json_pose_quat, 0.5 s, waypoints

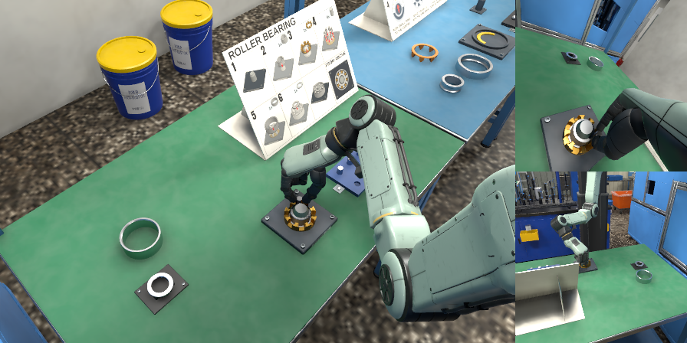R 490 -168 53, -7 5 -100, 74 67 -2, 2, tips 19 41 148, 21 71 150, 8 54 75, -13 52 68. Camera 108 288 818, 50 -43 -76, -64 -77 1
{"arm": {"position": [0.490, -0.168, 0.053], "rotation": [0.039, -0.407, -0.912, -0.008], "gripper": 0.002, "thumb": [0.019, 0.041, 0.148], "index": [0.021, 0.071, 0.150], "middle": [0.008, 0.054, 0.075], "ring": [-0.013, 0.052, 0.068]}}

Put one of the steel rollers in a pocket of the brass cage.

{"arm": {"position": [0.491, -0.168, 0.057], "gripper": 0.009, "thumb": [0.019, 0.036, 0.148], "index": [0.020, 0.077, 0.150], "middle": [0.008, 0.054, 0.076], "ring": [-0.013, 0.051, 0.069]}}
